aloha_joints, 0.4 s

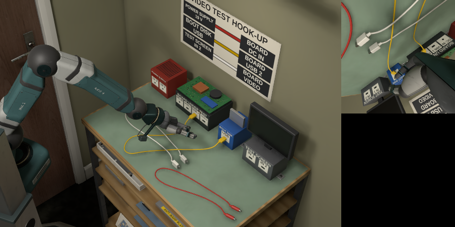R joints 60 26 113 -14 -118, 345 -570 111, -6 -97 -23, 75 11 -65, 11, tips 15 29 124, 15 65 125, 7 44 74. Torso joints 571. Base. Camera -802 -910 1382, 67 25 -70, 34 -94 0
[1.049, 0.446, 1.971, -0.236, -2.055, 0.11, 0.015, 0.029, 0.124, 0.015, 0.065, 0.125, 0.007, 0.044, 0.074, 0.571, 0.000, 0.000, 0.000]

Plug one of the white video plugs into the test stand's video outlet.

[1.109, 0.370, 2.189, -0.506, -1.561, 0.11, 0.015, 0.029, 0.124, 0.015, 0.065, 0.125, 0.007, 0.044, 0.074, 0.571, 0.000, 0.000, 0.000]
